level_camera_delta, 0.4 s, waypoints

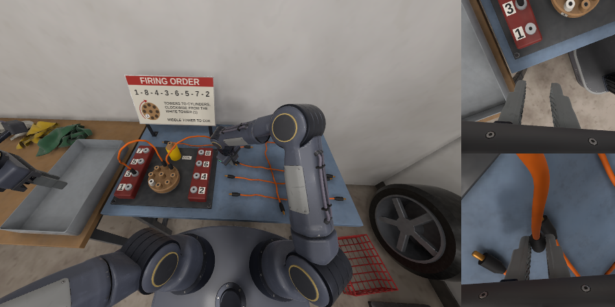R 13 652 444, 22 96 15, 64 -26 73, 17. L -485 388 195, 9 98 18, 88 0 -47, 28. Base. Head 3 53. Camera 700, 0 80 60, 100 0 0

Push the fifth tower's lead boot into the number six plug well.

R459449485513479539484
